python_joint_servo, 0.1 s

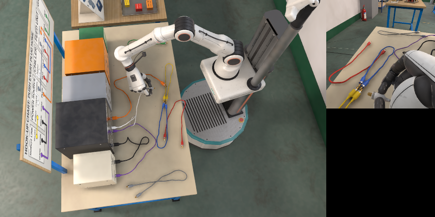R joints 20 50 81 -115 -101 112, 539 -52 93, -51 13 -85, 25 97 -1, 0, tips 24 51 155, 26 80 157, 9 64 89, -14 61 79, -31 60 72. Torso joints 584. Base. Camera 763 695 1683, -15 -35 -93, -94 33 3
arm.servo_j([0.354, 0.878, 1.419, -2.001, -1.769, 1.955])
arm.gripper.move(0.000)
arm.move_thumb(0.024, 0.051, 0.155)
arm.move_index(0.026, 0.080, 0.157)
arm.move_middle(0.009, 0.064, 0.089)
arm.move_ring(-0.014, 0.061, 0.079)
arm.move_little(-0.031, 0.060, 0.072)
torso.move(0.584)
base.move(0.000, 0.000, 0.000)

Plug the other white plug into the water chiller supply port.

arm.servo_j([0.409, 0.799, 1.541, -1.949, -1.588, 1.960])
arm.move_thumb(0.027, 0.071, 0.145)
arm.move_index(0.030, 0.061, 0.146)
arm.move_middle(0.009, 0.064, 0.088)
arm.move_ring(-0.014, 0.060, 0.080)
arm.move_little(-0.030, 0.059, 0.073)
